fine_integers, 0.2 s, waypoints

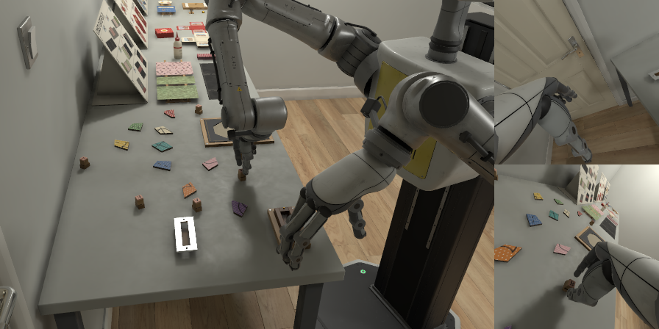R 432 -219 44, 0 0 -100, -8 -100 0, 14, tips 15 29 134, 16 72 135, 7 47 80, -11 43 71. L 552 308 264, 0 0 -100, -100 0 0, 104, tips 9 10 133, 25 -112 135, 6 -113 135, -11 -113 131. Base. Camera 875 701 705, -37 -75 -54, -91 42 4
43224,-21880,4414,31369,-1232,-71,1439,1499,2893,13427,1629,7236,13534,714,4667,7960,-1119,4325,7137,55158,30789,26397,22201,-22187,-10,10370,877,990,13309,2491,-11246,13485,648,-11256,13531,-1139,-11323,13129,0,0,0

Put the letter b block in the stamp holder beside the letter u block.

43193,-21891,3248,31387,-1211,-15,1438,1485,2903,13425,1612,7197,13529,707,4679,7983,-1117,4329,7068,55119,30812,26411,22209,-22195,-3,10370,877,990,13309,2491,-11246,13485,649,-11256,13531,-1138,-11323,13129,-1,0,0
